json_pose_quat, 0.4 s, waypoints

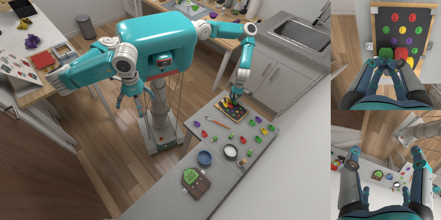R 410 -233 438, 0 0 -100, 0 100 0, 126, tips 0 -73 123, 72 0 123, 0 72 123, -72 0 123. L 352 450 57, 16 2 -99, 90 -42 13, 1, tips 0 6 123, 6 0 122, 0 -9 124, -9 0 124. Base. Camera 816 -267 965, -51 21 -83, 37 93 1
{"right": {"position": [0.410, -0.233, 0.438], "rotation": [0.001, 0.000, -1.000, 0.000], "gripper": 0.126, "thumb": [0.000, -0.073, 0.123], "index": [0.072, 0.000, 0.123], "middle": [0.000, 0.072, 0.123], "ring": [-0.072, 0.000, 0.123]}, "left": {"position": [0.352, 0.450, 0.057], "rotation": [0.033, 0.839, 0.539, 0.072], "gripper": 0.001, "thumb": [0.000, 0.006, 0.123], "index": [0.006, 0.000, 0.122], "middle": [0.000, -0.009, 0.124], "ring": [-0.009, 0.000, 0.124]}, "base": [0.000, 0.000, 0.000]}

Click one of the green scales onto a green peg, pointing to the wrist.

{"left": {"position": [0.351, 0.450, 0.051], "rotation": [0.033, 0.838, 0.539, 0.077], "gripper": 0.000, "thumb": [0.000, -0.002, 0.118], "index": [-0.004, 0.000, 0.116], "middle": [0.000, 0.005, 0.116], "ring": [0.003, 0.000, 0.117]}, "base": [0.000, 0.000, -0.001]}
